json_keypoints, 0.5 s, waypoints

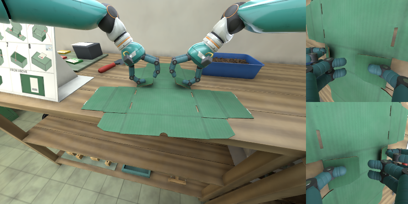R 585 -68 32, -1 56 -83, 1 83 56, 41, tips 0 -29 130, 12 28 130, -12 28 130. L 585 45 29, -2 -55 -84, 0 84 -55, 40, tips 0 30 130, 12 -28 131, -12 -28 131. Base. Head 4 40. Camera 193 6 239, 76 5 -65, 7 -100 0
{"right": {"points": [586.0, -134.9, 131.3, 584.4, -92.8, 15.0, 585.0, -42.6, 48.9], "thumb": [0.0, -29.5, 130.2], "index": [11.5, 28.2, 130.3], "middle": [-11.5, 28.2, 130.3]}, "left": {"points": [586.5, 110.9, 129.7, 584.7, 70.3, 12.8, 584.5, 19.9, 45.9], "thumb": [0.0, 29.5, 130.3], "index": [11.5, -27.9, 131.0], "middle": [-11.5, -27.9, 131.0]}, "base": [0.0, 0.0, 0.000], "head": [0.072, 0.705]}

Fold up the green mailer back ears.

{"right": {"points": [584.3, -147.9, 160.8, 584.6, -119.5, 40.2, 582.5, -64.6, 69.1], "thumb": [0.0, -31.0, 130.5], "index": [11.5, 28.4, 130.4], "middle": [-11.5, 28.4, 130.4]}, "left": {"points": [585.5, 123.7, 159.7, 584.9, 97.1, 38.7, 582.3, 42.3, 66.4], "thumb": [0.0, 30.3, 130.9], "index": [11.5, -27.8, 131.1], "middle": [-11.5, -27.8, 131.1]}, "base": [0.2, 0.0, 0.000], "head": [0.071, 0.703]}
